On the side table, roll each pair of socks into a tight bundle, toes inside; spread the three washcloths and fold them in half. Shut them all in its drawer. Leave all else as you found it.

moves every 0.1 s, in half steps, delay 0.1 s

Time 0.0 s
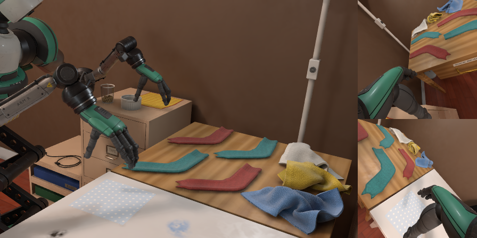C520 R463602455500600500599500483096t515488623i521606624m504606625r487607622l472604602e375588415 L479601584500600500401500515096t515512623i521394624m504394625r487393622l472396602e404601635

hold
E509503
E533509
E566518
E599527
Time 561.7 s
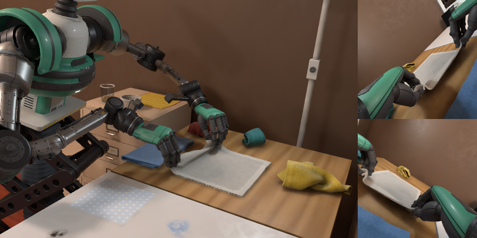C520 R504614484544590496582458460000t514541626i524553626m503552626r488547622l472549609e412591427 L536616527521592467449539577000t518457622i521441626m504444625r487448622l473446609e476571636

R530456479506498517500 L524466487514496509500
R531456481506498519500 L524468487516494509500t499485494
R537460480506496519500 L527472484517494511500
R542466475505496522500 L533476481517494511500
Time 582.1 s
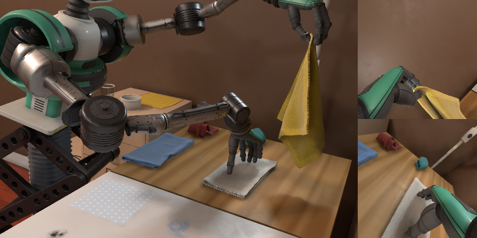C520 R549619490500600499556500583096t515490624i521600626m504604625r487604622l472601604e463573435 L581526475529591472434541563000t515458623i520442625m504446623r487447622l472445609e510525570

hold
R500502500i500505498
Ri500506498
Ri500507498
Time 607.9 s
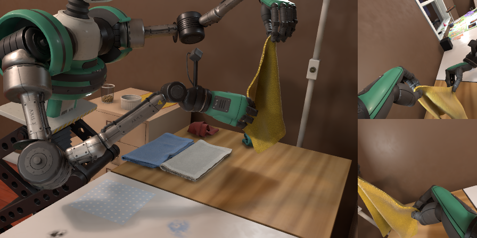C520 R549571477560537571577494437000t514535626i520552626m504549626r487547622l472549609e432597431 L564529502506595470478531592000t516458623i520442625m504446623r487447622l472445609e511534593

R484482485481494509500 L494510508502488501500
R485482487481494509500 L494510508502488501500
R485484487480496509500 L496512507504488501500
R485486489480496509500 L496512507505488503500
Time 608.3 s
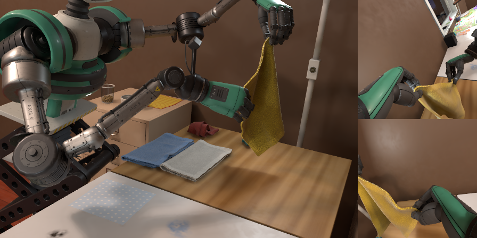C520 R545568474554552566580490441000t515535626i520552626m504549626r487547622l472549609e434589423 L563531504508596473468529590000t516458623i520442625m504446623r487447622l472445609e511535597

R485484489481496509500 L494512508503488503500
R485484489481496509500 L494514508502488501500
R486484491481496509500 L494514508504488501500
R486484491481496509500 L494514508504488501500
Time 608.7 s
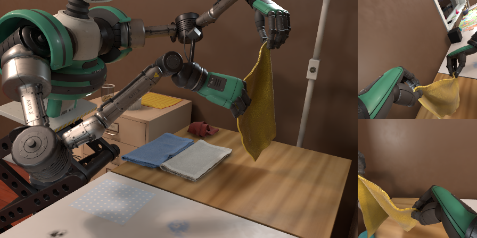C520 R542566471550563560582488444000t515535626i520552626m504548626r487547622l472549609e435585421 L562534506509597475460526588000t516458623i520442625m504446623r487447622l472445609e510535600

R487484491481494509500 L496514507502488501500
R488486493481494509500 L496516507502488501500
R488486495481496509500 L494518508502490501500
R488486495481496509500 L494518508504488501500
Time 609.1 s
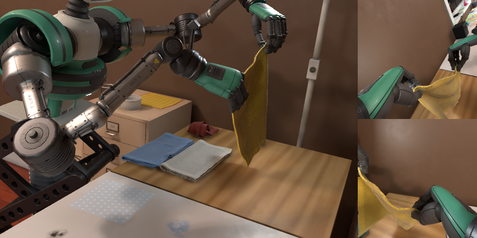C520 R539563469543574552585486449000t515535626i520552626m504548626r487547622l472549609e438580418 L561537507510597479452524585000t516458623i520442625m504446623r487447622l472445609e509536603

R489484496481496509500 L496518507504488501500
R489486496481496509500 L494518508502488501500
R489486496481496509500 L494520508503488503500
R489486498481496509500e517470494 L496518507505488503500e496496511
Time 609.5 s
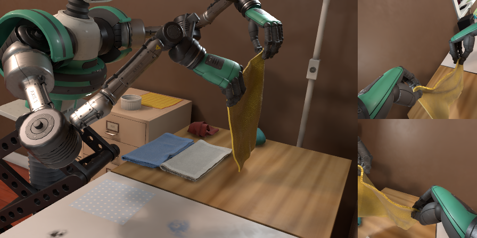C520 R536561468537583542587485454000t515535626i519552626m504548626r487547622l472549609e441575417 L560541509511598482445521581000t515458623i520442625m504446623r487447622l472445609e508537605

R489486498480496509500 L496518507504488501500
R489484498480496509500 L493520506502488501500
R490484502482494510500 L494522508502488501500
R492486502482494510500 L496522507504488501500
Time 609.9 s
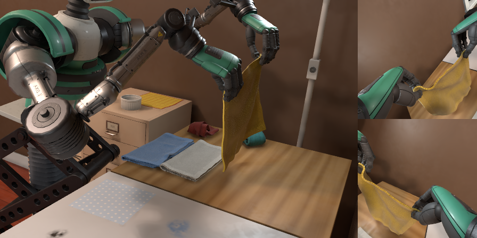C520 R534558467530590531590484459000t515535626i519552626m504548626r487547622l472549609e445569417 L559546510511598485437518576000t515458623i520442625m504446623r487447622l472445609e508537607

R494488501481496509500 L496522507504488501500
R493488504481496509500 L494522508502488501500
R493488506481496509500 L494524508502488501500
R493486506483496506500 L496522507503490503500
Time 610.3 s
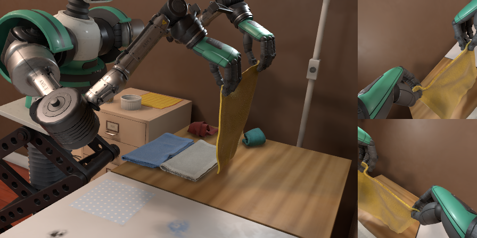C520 R532555467522596518592486465000t515535626i519552626m504548626r487547622l472549609e452563418 L558551512511599489429516569000t515458623i520442625m504446623r487447622l472445609e507538609

R497492503489498505500 L497514505502494501500
hold
hold
hold
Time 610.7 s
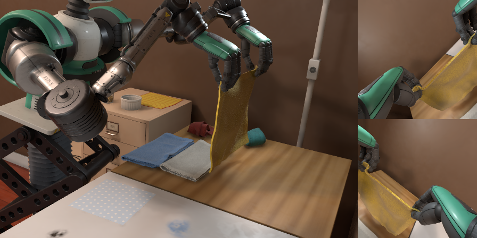C520 R531554468518598512593486467000t515535626i519552626m504548626r487547622l472549609e453561419 L557554513511599490427514566000t515458623i520442625m504446623r487447622l472445609e507538609

hold
hold
hold
hold
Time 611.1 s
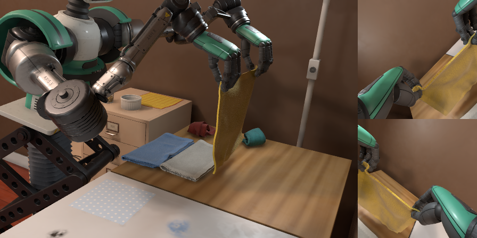C520 R531554468519598512593486467000t515535626i519552626m504548626r487547622l472549609e453561419 L557554513511599490427514567000t515458623i520442625m504446623r487447622l472445609e507538609

hold
hold
hold
hold
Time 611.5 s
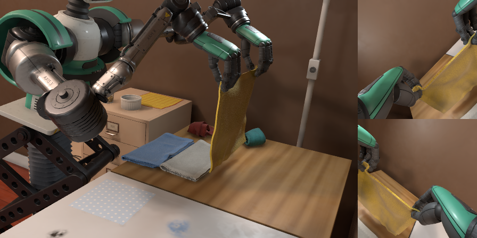C520 R531554468519598512593486467000t515535626i519552626m504548626r487547622l472549609e453561419 L557554513511599490427514567000t515458623i520442625m504446623r487447622l472445609e507538609

hold
hold
hold
hold
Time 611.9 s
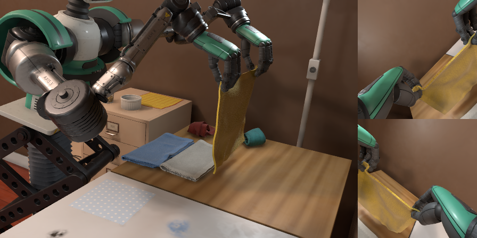C520 R531554468519598512593486467000t515535626i519552626m504548626r487547622l472549609e453561419 L557554513511599490427514567000t515458623i520442625m504446623r487447622l472445609e507538609

hold
hold
hold
hold
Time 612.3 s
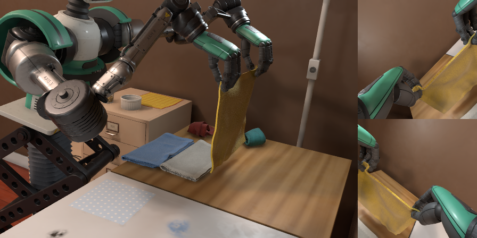C520 R531554468519598512593486467000t515535626i519552626m504548626r487547622l472549609e453561419 L557554513511599490427514567000t515458623i520442625m504446623r487447622l472445609e507538609

hold
hold
hold
hold
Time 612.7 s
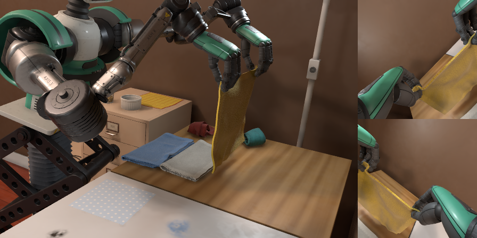C520 R531554468519598512593486467000t515535626i519552626m504548626r487547622l472549609e453561419 L557554513511599490427514567000t515458623i520442625m504446623r487447622l472445609e507538609

hold
hold
R495514503 L497516503500498500500
R493528504500498502500 L493532504500496500500
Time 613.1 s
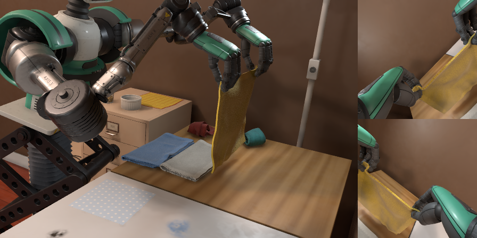C520 R531554468519598512593486467000t515535626i519552626m504548626r487547622l472549609e453561419 L557554513511599490427514566000t515458623i520442625m504446623r487447622l472445609e507538609

R491536504501498504500 L489538505
R491534504 L491538504500498500500
R491534504500500502500 L491538506500496500500e493508514
R493536504501500504500 L493538504
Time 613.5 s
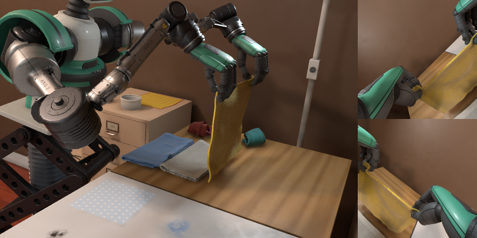C520 R529563469516598512594488467000t515535626i519552626m504548626r487547622l472549609e450565418 L555564514511599491425514564000t515458623i520442625m504446623r487447622l472445609e506542613

R505538497 L503538497
R518540490 L518542490
R525540486 L525540486
R525540484 L525540486
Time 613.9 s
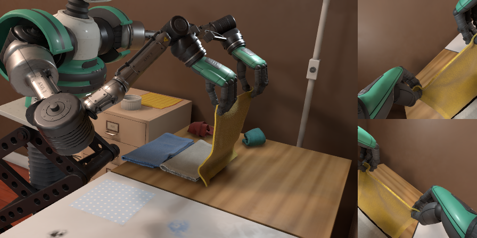C520 R531570468515598513594490467000t515535626i519552626m504548626r487547622l472549609e448568418 L557571513511599491424514564000t515458623i520442625m504446623r487447622l472445609e506544612

R527540483 L527538485500498500500
R531538482500498502500 L531536482500496498500
R535538481 L532538480
R534538479500498502500 L533540482497498497500
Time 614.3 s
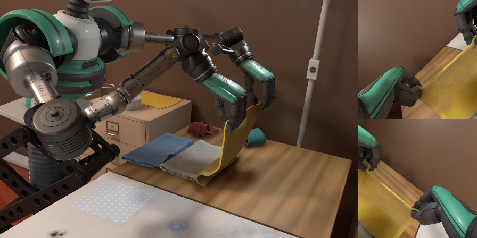C520 R538580464514598513594491468000t515535626i519552626m504548626r487547622l472549609e447571419 L564581509511599491424515563000t515458623i520442625m504446623r487447622l472445609e508549606

R534538479 L533538482497498497500e507510480
R533538482499500502500e505504505 L531538482497498497500
R533538482499500502500 L533534482499496496500
R534536479499498502500 L532536480
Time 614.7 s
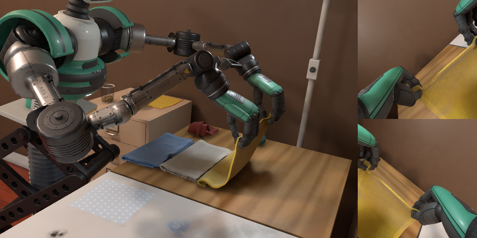C520 R546589459512598513595493469000t515535626i519552626m504548626r487547622l472549609e448573420 L572589505513599490423517561000t515458623i520442625m504446623r487447622l472445609e510551601

R534540479 L532538480498498499500
R534538479500498502500 L533538482497498497500
R535538481 L533538482497496497500
R533538482499500502500 L533538482499496496500
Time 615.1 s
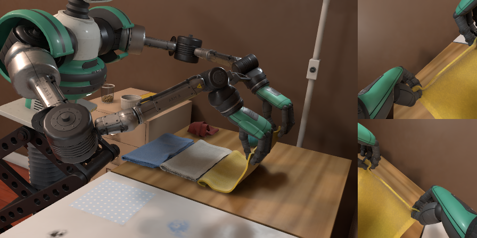C520 R553597455509599513595495470000t515535626i519552626m504548626r487547622l472549609e450574423 L579598500515598488422519559000t515458623i520442625m504445623r487447622l472445609e511555594

R532538480499500502500 L531538482
R534536479499498502500 L533536482497498497500
R534538479 L532536480497496497500
R534538479 L533536482
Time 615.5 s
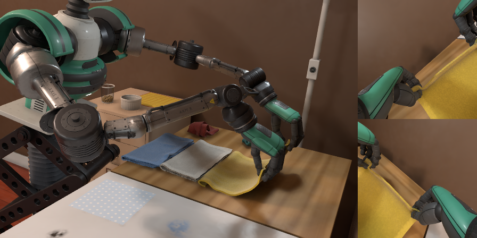C520 R560605451507599513596497471000t515535626i519552626m504548626r487547622l472549609e453575426 L585605497516598488421520558000t515458623i520442625m504445623r487447622l472445609e511558589

R533538482500500502500 L533536482499498496500
R533536482499498502500 L531538482497498497500
R529532483499498504500 L527534483497496497500
R525530486499500506500 L523528486497496495500
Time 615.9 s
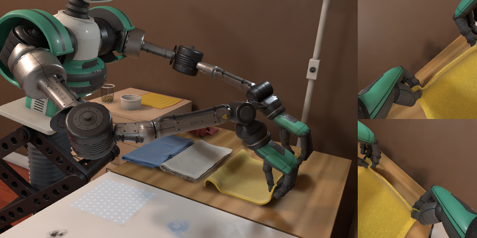C520 R567613447505599512596499472000t515535626i519552626m504548626r487547622l472549609e457575430 L592613493518597487420522556000t515458623i520442625m504445623r487447622l472445609e511562579

R523526486499500506500 L520526489
R520526487499500506500 L519524491497498495500
R513516493499500502500 L511514493
hold
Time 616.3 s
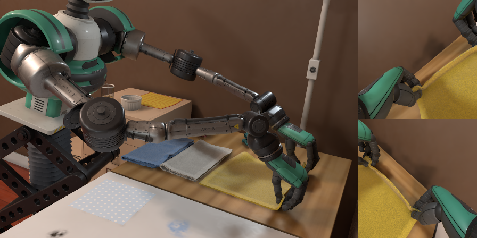C520 R571619444500599513596504472000t515535626i519552626m504548626r487547622l472549609e463574436 L596619490521597485420526554000t515458623i520442625m504445623r487447622l472445609e509564571

hold
hold
hold
hold
R489482507499500496500 L491486506
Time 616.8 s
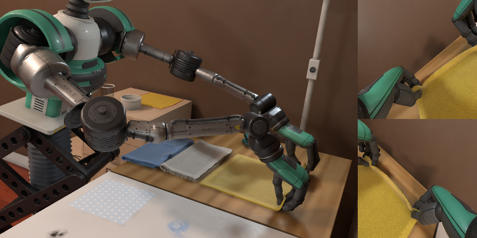C520 R572619444500599512596503472000t515535626i519552626m504548626r487547622l472549609e463573436 L597619490522596485420526554000t515458623i520442625m504445623r487447622l472445609e509565571

R477466514501502494500 L482470512500502500500e510486541
R469458516500502492500e469504464 L477460516500504498500e510482549
R469458518500502490500e471500466 L477462514500504498500
R471460517498502490500 L477464514
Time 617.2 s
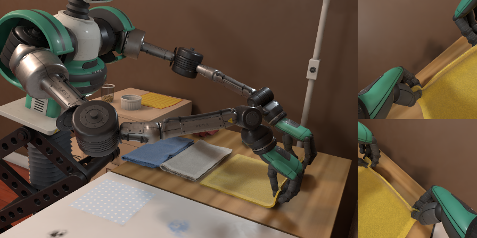C520 R567613447506599512596498471000t515535626i519552626m504548626r487547622l472549609e457575430 L593613493523596485421527555000t515458623i520442625m504445623r487447622l472445609e510562580

R471462517498504492500 L477466514498504500500
R467464518500504490500 L473468517
R460468524497502488500 L466472521500504498500
R457470525497502488500 L462474521500504498500
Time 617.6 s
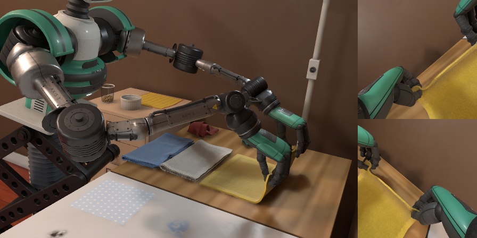C520 R562606450513599510595491469000t515535626i519552626m504548626r487547622l472549609e453575426 L589607495523596483422528557000t515458623i520442625m504445623r487447622l472445609e511561587

R455470527497504488500 L462474523498504499500
R457472525497504486500 L464476523498502499500
R457474525497502486500 L464480523498502499500
R459492524495504489500 L464492521497504497500e489498542
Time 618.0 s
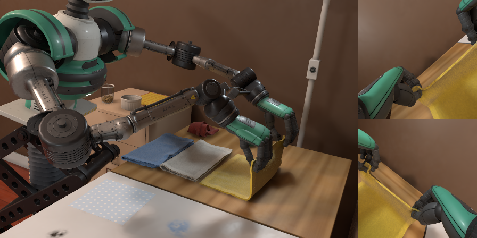C520 R552598456524597506592479467000t515535625i519552626m504548626r487547622l472549609e444578421 L580601501525595481425531558000t515458623i520442625m504445623r487447622l472445609e508560600

R462512523495504489500 L468508520495504495500e487504540
R462524523495504489500 L469518518494504493500
R462524523497504488500 L469520518494504493500
R462522521497506486500e472514494 L470518520494504493500
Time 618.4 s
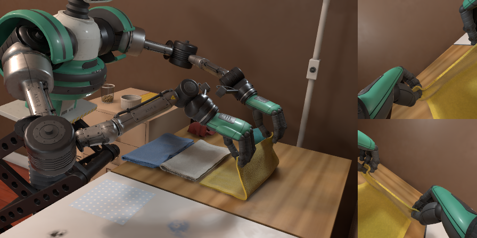C520 R545600461532595503589471465000t515535625i519552626m504548626r487547622l472549609e439581420 L574602504528593478427536559000t515458623i520442625m504445623r487447622l472445609e506561606

R462524521495506487500 L468520520494504493500
R460532524495504489500 L466530521492502494500
R461542526493504489500 L466540521492500494500
R461548526493504487500 L466544521492500492500
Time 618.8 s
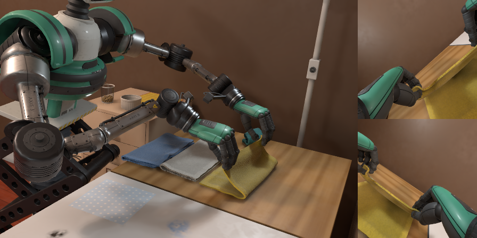C520 R536607466542591497584460463000t515536625i519552626m504548626r487547622l472549609e431586419 L566608509533590472431543558000t515458622i520442625m504445623r487447622l472445609e500568615

R462548523493504487500 L466542521494500491500
R469546518495504489500 L471542517494500493500
R479538513496504493500 L480536511
R489522507 L491520504498500499500
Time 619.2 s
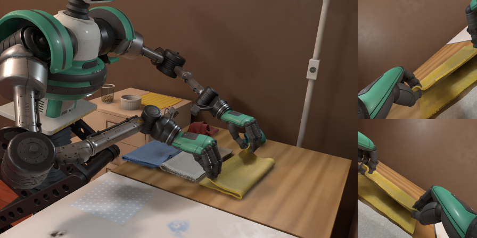C520 R530616470549587492579452462000t515536625i519553626m504548626r487547622l472549609e427591421 L560616512538587469433549556000t515457622i520442625m504445623r487447622l472445609e494574619

R497508503500502498500
Rt503526490 L500500500
R500500500500500500500
hold
